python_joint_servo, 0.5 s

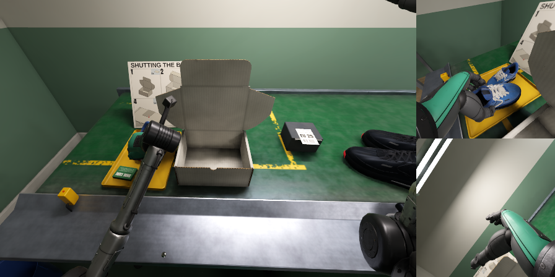R joints 47 20 7 138 30 -76 99, 485 -195 554, 63 77 13, 76 -64 11, 96, tips 15 -12 123, 21 106 124, 4 106 125, -13 107 122, -28 104 102. L joints 24 4 -21 114 -35 -105 94, 530 200 116, 48 -6 -88, -18 -98 -3, 46, tips 16 -19 124, 21 -80 125, 4 -80 125, -13 -77 122, -27 -77 109. Torso joints 253. Base. Head 2 35. Camera 138 3 513, 75 3 -66, 3 -100 0
right.servo_j([0.815, 0.343, 0.123, 2.400, 0.516, -1.320, 1.720])
right.gripper.move(0.096)
right.move_thumb(0.015, -0.012, 0.123)
right.move_index(0.021, 0.106, 0.124)
right.move_middle(0.004, 0.106, 0.125)
right.move_ring(-0.013, 0.107, 0.122)
right.move_little(-0.028, 0.104, 0.102)
left.servo_j([0.413, 0.073, -0.370, 1.981, -0.605, -1.841, 1.636])
left.gripper.move(0.046)
left.move_thumb(0.016, -0.019, 0.124)
left.move_index(0.021, -0.080, 0.125)
left.move_middle(0.004, -0.080, 0.125)
left.move_ring(-0.013, -0.077, 0.122)
left.move_little(-0.027, -0.077, 0.109)
torso.move(0.253)
base.move(0.000, 0.000, 0.000)
head.move(0.035, 0.611)

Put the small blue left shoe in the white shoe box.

right.servo_j([0.815, 0.343, 0.123, 2.401, 0.515, -1.321, 1.720])
left.servo_j([0.481, 0.128, -0.381, 2.119, -0.449, -1.818, 1.409])
left.gripper.move(0.031)
left.move_thumb(0.017, -0.043, 0.118)
left.move_index(0.021, -0.063, 0.122)
left.move_middle(0.004, -0.071, 0.123)
left.move_ring(-0.012, -0.073, 0.121)
left.move_little(-0.027, -0.076, 0.109)
